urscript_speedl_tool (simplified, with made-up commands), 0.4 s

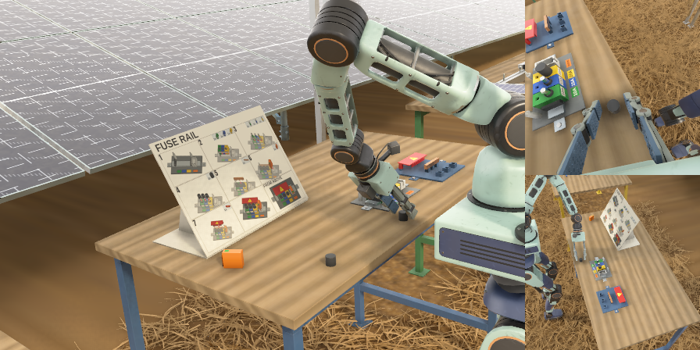R 301 608 1430, 51 76 41, 63 -1 -78, 46. Base. Camera 1491, -3 32 95, 100 8 0

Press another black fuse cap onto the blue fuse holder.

speedl(in_tool([-0.007, -0.001, 0.008, 0.00, 0.00, 0.00]), a=5)
rq_move(170)
set_base([0.000, 0.000, 0.000])
